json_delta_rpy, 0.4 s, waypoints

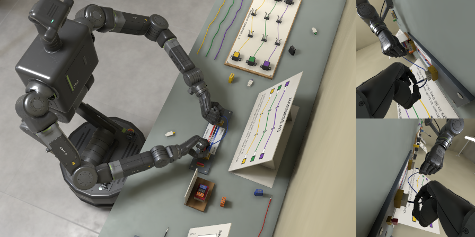R 642 -15 64, 92 10 -38, -2 98 21, 0, tips 16 42 105, 20 50 107, 6 45 63, -10 43 56, -22 42 51. L 642 151 75, 95 2 -32, 0 100 6, 0, tips 17 -37 106, 19 -55 108, 7 -43 74, -10 -40 66, -22 -39 59. Base. Camera 862 -722 1724, -21 43 -88, 92 39 -4

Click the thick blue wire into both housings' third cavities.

{"right": {"position": {"x": -0.8, "y": -2.9, "z": -11.8}, "rotation": {"roll": -0.6, "pitch": 0.6, "yaw": -0.2}, "thumb": {"thumb_x": 4.5, "thumb_y": 15.4, "thumb_z": -10.0}, "index": {"index_x": 3.1, "index_y": -16.0, "index_z": -12.2}, "middle": {"middle_x": 0.0, "middle_y": -0.7, "middle_z": 0.7}, "ring": {"ring_x": -0.5, "ring_y": -0.4, "ring_z": 0.4}, "little": {"little_x": 0.6, "little_y": -0.6, "little_z": 0.6}}, "left": {"position": {"x": 0.5, "y": -0.1, "z": -0.5}, "rotation": {"roll": 0.0, "pitch": 0.1, "yaw": 0.0}, "thumb": {"thumb_x": 0.0, "thumb_y": -4.2, "thumb_z": 0.3}, "index": {"index_x": 0.4, "index_y": 6.5, "index_z": -0.8}, "middle": {"middle_x": -0.1, "middle_y": -0.3, "middle_z": -0.4}, "little": {"little_x": 0.4, "little_y": 0.1, "little_z": -0.6}}}
